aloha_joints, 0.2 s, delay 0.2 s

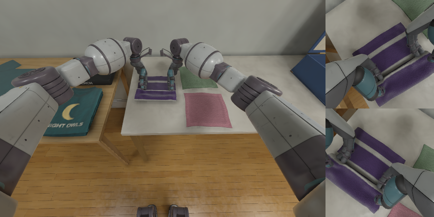R joints 89 19 -67 61 72 -96 36, 774 -56 48, -74 4 -68, 68 7 -73, 23, tips 21 36 153, 30 79 154, 6 80 154. L joints 94 26 -78 62 82 -91 33, 780 131 52, -73 -4 -68, -68 6 73, 23, tips 21 -36 153, 30 -79 155, 6 -80 154. Torso joints 473. Base. Head 0 54. Camera 193 0 624, 58 0 -81, 0 -100 0
[1.645, 0.457, -1.356, 1.084, 1.433, -1.588, 0.581, 0.19, 0.021, -0.036, 0.153, 0.030, -0.079, 0.155, 0.006, -0.080, 0.154, 1.548, 0.328, -1.161, 1.065, 1.256, -1.683, 0.628, 0.19, 0.021, 0.036, 0.153, 0.030, 0.079, 0.154, 0.006, 0.080, 0.154, 0.473, 0.000, 0.000, 0.000, 0.001, 0.950]

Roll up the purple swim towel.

[1.647, 0.471, -1.351, 1.085, 1.413, -1.562, 0.564, 0.21, 0.021, -0.036, 0.153, 0.030, -0.080, 0.155, 0.006, -0.080, 0.154, 1.553, 0.337, -1.158, 1.055, 1.243, -1.665, 0.605, 0.21, 0.021, 0.036, 0.153, 0.030, 0.081, 0.154, 0.006, 0.080, 0.155, 0.473, 0.000, 0.000, 0.000, 0.001, 0.952]
